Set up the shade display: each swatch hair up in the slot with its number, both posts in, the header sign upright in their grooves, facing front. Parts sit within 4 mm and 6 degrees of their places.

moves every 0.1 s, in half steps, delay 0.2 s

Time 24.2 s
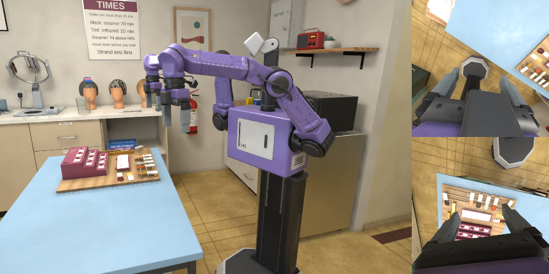C516 R433557578500600500565500424094e515499558 L474553459500600500435500576094e555515470

hold
L511492491502502498500
L530478479506504495500
L558472457513508490500
L586474440521512488500
L604482424527514487500
L615490417531516488500
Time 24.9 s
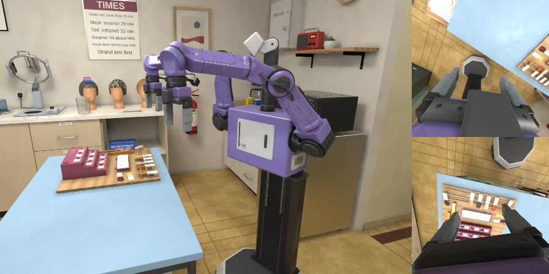C516 R433557578500600500565500424094e515499559 L478550455503600503437499578094e559513466

L617498414533516492500
L619504414536516494500
L617508414536514498500
L617512414538514502500
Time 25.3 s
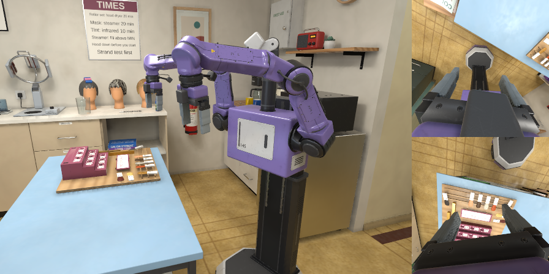C516 R433557578500600500565500424094e515499559 L495548443508598518443490582094e571509454

L615514415539514506500e597520413
L615516417542512511500
L613520417542512515500
L611524417542510519500
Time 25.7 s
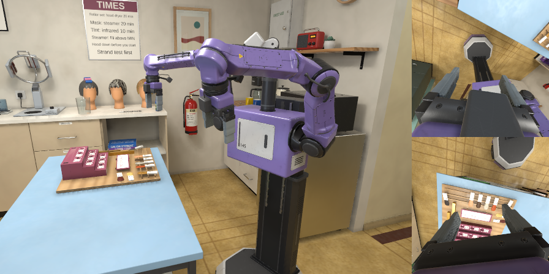C516 R433557578500600500565500424094e515499559 L512550431509593536449473582094e586511442

L609528417543510523500
L607534417543508527500
L596542425538508530500
L581552436531506527500
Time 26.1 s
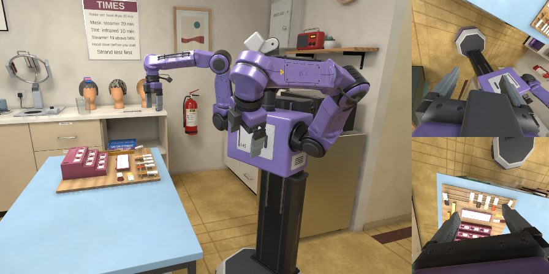C516 R433557578500600500565500424094e515499559 L529553419502583555458451576094e600518431

L557548455522504520500
L532534476
hold
L504506498
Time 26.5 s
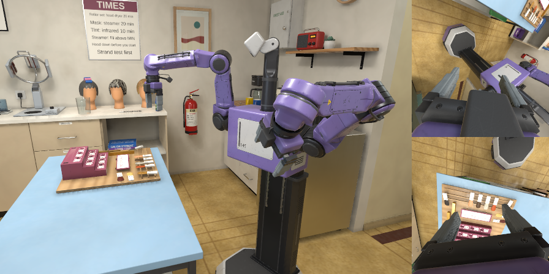C516 R433556578500600500565500424094e515499559 L541560409493573568468434568094e610526425

hold
hold
hold
L500500500
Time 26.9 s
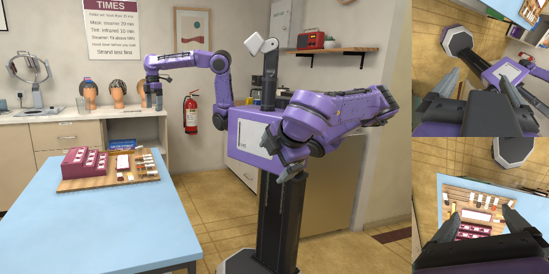C516 R433557578500600500565500424094e515499558 L542561409492572569469432567094e610527424

R500498500
R500490500e500490500 L500488502e504494498
R500472500e500474500 L500472502e504478498
R500452500e500456500 L500452500e502460498
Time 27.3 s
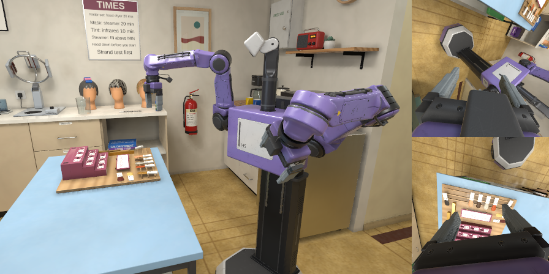C516 R433556578500600500565500424094e515499558 L542561409492572569469433567094e610527424

R500436500e500444502 L500436500e498444500
R500428502e500438504 L500428500e496436502
R500430502e500438502 L500430500e498434502
R500434500e500438502 L500432500e500436502
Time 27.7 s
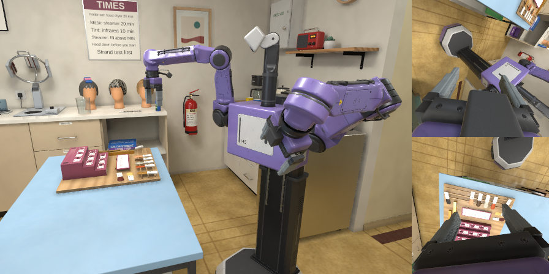C516 R433548578500600500565500424094e515492559 L542553408492572569469433567094e610520424

R500440500e500438500 L500438500e500438500
R500450500e500440498 L500450500e504442498
R500466500e500454496 L500468500e504458498
hold
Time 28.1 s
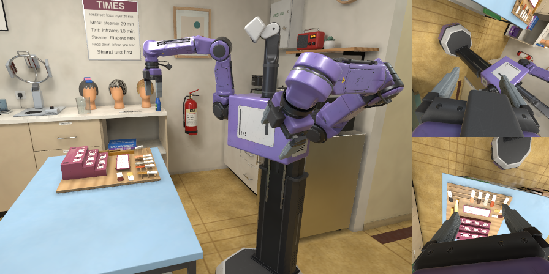C516 R433539578500600500565500424094e515483559 L542543408492572569469433567094e610510424

L500494500
hold
hold
hold
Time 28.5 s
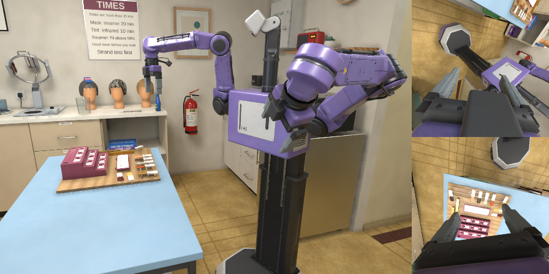C516 R433537578500600500565500424094e515479558 L542542408492572569469432567094e610507424

B500500503
B500500509
B500500518
B500500526
R502500498 B500500534
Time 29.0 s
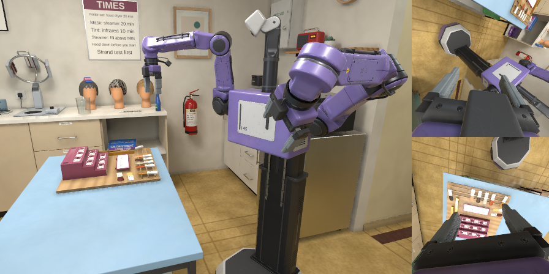C516 R432537575500600500566500425094e514479557 L544541408491572569467433566094e613507425

R502500498 L504500500 B500500541
R502500498 B500500548
B500500554
R502498498 B500500560
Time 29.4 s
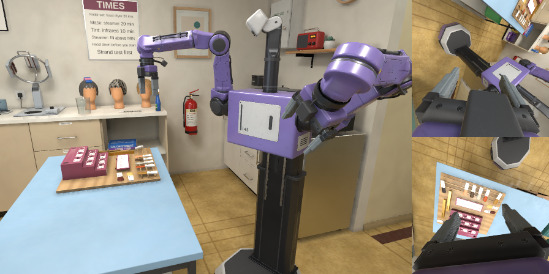C516 R430537559500600500574500433094e513479550 L559541405484572568460433562094e625507429

B500500566
R500498498 L502500500500498500500 B500500571
B500500576
B500500580
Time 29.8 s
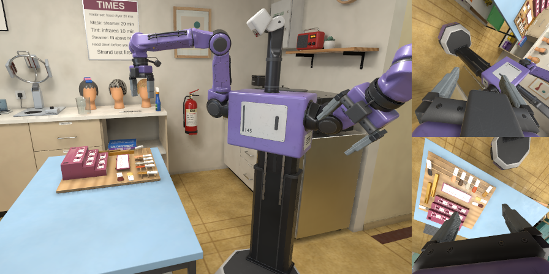C516 R429537533500600500585500447094e513479539 L584541405472572564450433554094e645507440

L502498500 B500500584
R502500500 B500500587
B500500590
B500500591
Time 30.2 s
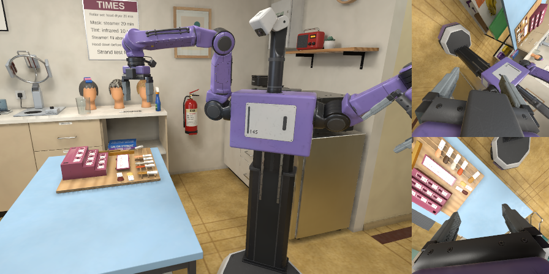C516 R434537500500600500595500468094e514479525 L615541410458572555438433541094e666507459

B500500592
L500500502 B500500592
B500500592
B500500591
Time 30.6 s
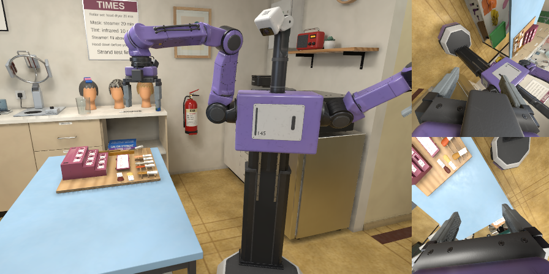C516 R450537465500600500600500493094e521479510 L647541424445572543430432524094e684507484

B500500589
B500500586
B500500583
B500500579
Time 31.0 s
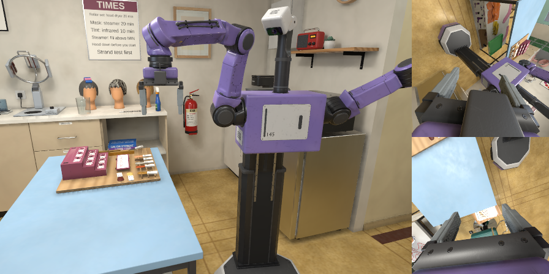C516 R472537437500600500598500517094e530479498 L673542445436572528426432506094e695508513

B500500575
B500500569
R498500500 B500500564
B500500558
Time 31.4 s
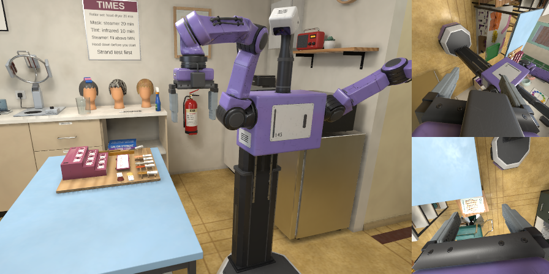C516 R496537418500600500593500538094e540479489 L691541468432572514427432490094e698508539

L498498498 B500500552
R498500500 B500500544
B500500537
R496500500 L498500498 B500500530
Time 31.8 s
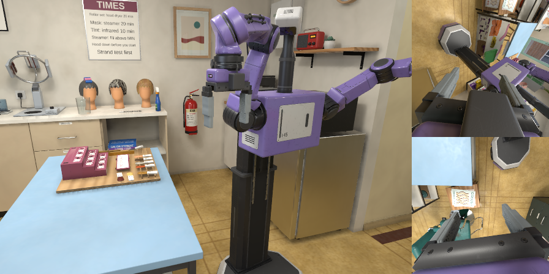C516 R515537407500600500586500551094e548479484 L701541486431572503429432480094e697507557

B500500523
B500500514
R496500500 L498500498500502500500 B500500506
B496500501
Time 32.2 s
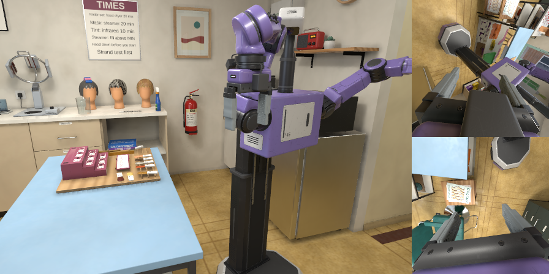C516 R524536404500600500582500557094e552479483 L704541495430572499431432475094e695507565

B489500500
B479500499
B470500499
B461500499
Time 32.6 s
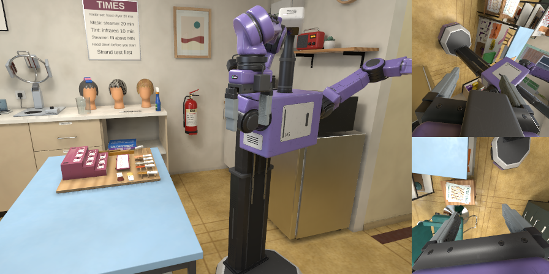C516 R523537406500600500582500557094e550479486 L702542497430572499431432475094e693507568

B453500499
L498498502 B446500499
B439500498
B434500498
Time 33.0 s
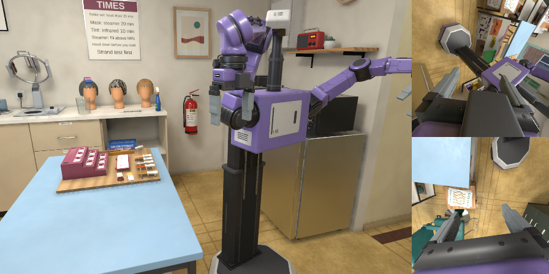C516 R512537421500600500582500557094e539479500 L692542512430572499431432475094e683507582

B429500498
B426500499
B424500499
B424500498
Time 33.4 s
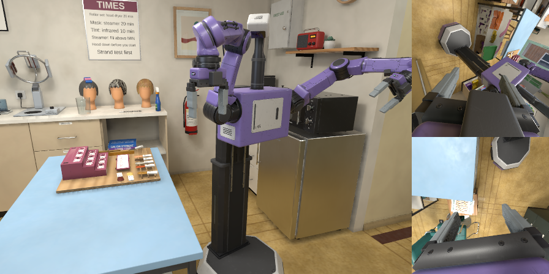C516 R495537444500600500583500556094e524479523 L676541534430572500430432476094e668507604

B424500498
B425500498
B428500499
B432500499
